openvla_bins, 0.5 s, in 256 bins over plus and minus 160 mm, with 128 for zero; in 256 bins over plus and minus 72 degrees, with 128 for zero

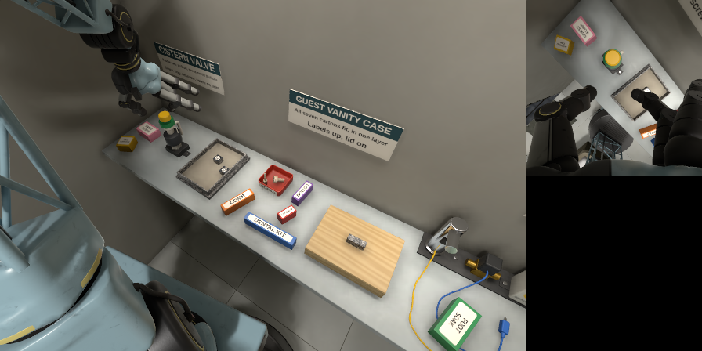R -322 -201 810, -1 37 93, 98 -17 8, 60, tips 0 -43 176, 30 123 158, 0 40 178, -30 124 157. Camera 745, -5 -62 -78

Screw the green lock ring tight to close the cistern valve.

131 132 116 135 121 123 101 128 128 128 128 128 128 128 128 128 128 128 128
